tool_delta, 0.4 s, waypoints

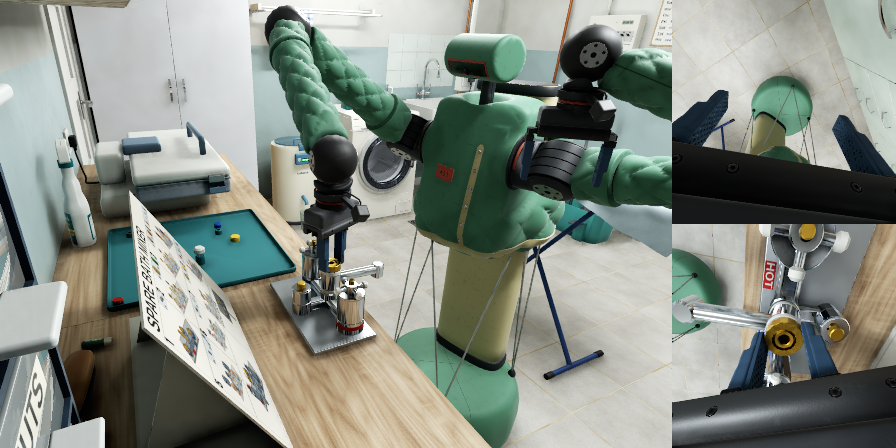R 0 413 742, 0 100 0, -66 0 -75, 36. L 415 227 743, 0 100 1, -96 0 29, 110. Base. Camera 1384, 1 41 91, 100 -2 0

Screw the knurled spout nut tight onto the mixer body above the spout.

R500500499500500500510 L500500500500500500500
